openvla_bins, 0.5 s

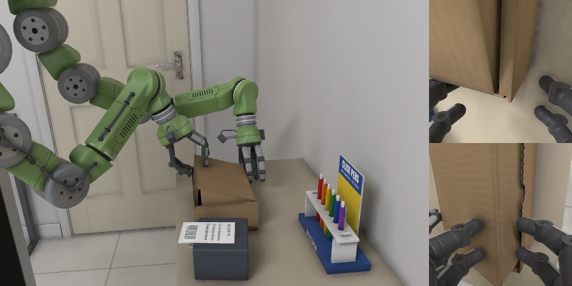R -51 59 1035, 47 81 34, -88 47 10, 35, tips 18 -26 146, 18 25 147, -18 24 147, -18 -27 147. L 113 98 1117, 12 99 -4, -7 4 100, 79, tips 19 48 147, 18 -48 147, -18 -47 147, -18 47 147. Base. Camera 535, -4 -93 -35

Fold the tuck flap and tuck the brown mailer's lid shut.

123 145 135 126 112 169 66 128 128 128 128 128 128 128 128 128 128 130 128 128 128 128 128 128 128 160 128 128 128 128 128 128 128 128 128 128 128 128 128 128 128
